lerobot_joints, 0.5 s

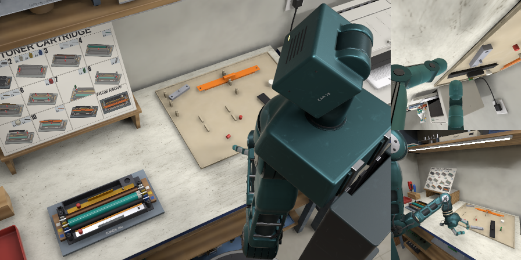R joints 45 -14 132 -24 -113 -23, 250 -263 58, 36 -58 -73, 79 -22 57, 87, tips 0 -22 153, 98 57 135, -18 10 152. Torso joints 660. Base. Camera -147 478 1252, 42 -42 -80, -68 -73 3
{"j1.pos": 45.5, "j2.pos": -13.5, "j3.pos": 131.5, "j4.pos": -24.0, "j5.pos": -112.6, "j6.pos": -23.1, "grip.pos": 59, "thumb_x.pos": 0.0, "thumb_y.pos": -21.6, "thumb_z.pos": 152.5, "index_x.pos": 97.9, "index_y.pos": 56.5, "index_z.pos": 134.8, "middle_x.pos": -18.2, "middle_y.pos": 10.5, "middle_z.pos": 152.0, "t1.pos": 659.6, "forward.pos": 0.0, "left.pos": 0.0, "turn_left.pos": 0.0}

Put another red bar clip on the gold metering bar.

{"j1.pos": 49.5, "j2.pos": -13.2, "j3.pos": 131.6, "j4.pos": 3.6, "j5.pos": -113.8, "j6.pos": 8.0, "grip.pos": 59, "thumb_x.pos": 0.0, "thumb_y.pos": -21.6, "thumb_z.pos": 152.5, "index_x.pos": 98.9, "index_y.pos": 57.7, "index_z.pos": 133.5, "middle_x.pos": -18.2, "middle_y.pos": 10.6, "middle_z.pos": 152.0, "t1.pos": 659.6, "forward.pos": 0.0, "left.pos": 0.0, "turn_left.pos": 0.0}
